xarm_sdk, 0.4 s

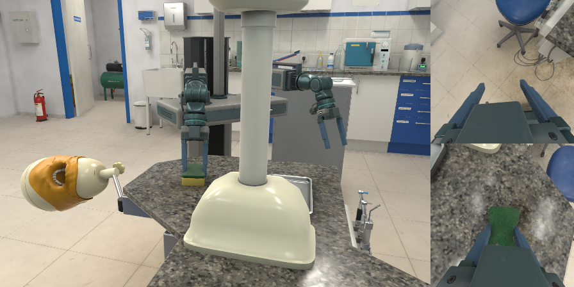R 579 -429 800, 34 -20 -92, -49 -87 1, 47. L 570 171 803, 42 1 -91, 0 -100 -1, 80. Camera 1398 -809 1160, -84 46 -28, 48 88 0
right.set_servo_cartesian([579.3, -428.6, 800.4, 179.7, -23.4, -29.0])
right.set_gripper_position(498)
left.set_servo_cartesian([570.3, 170.7, 803.0, -179.6, -24.8, -0.1])
left.set_gripper_position(850)

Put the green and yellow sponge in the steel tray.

right.set_servo_cartesian([588.4, -427.9, 803.7, 180.1, -25.1, -29.5])
right.set_gripper_position(477)
left.set_servo_cartesian([570.4, 170.9, 803.4, -179.6, -24.8, -0.1])
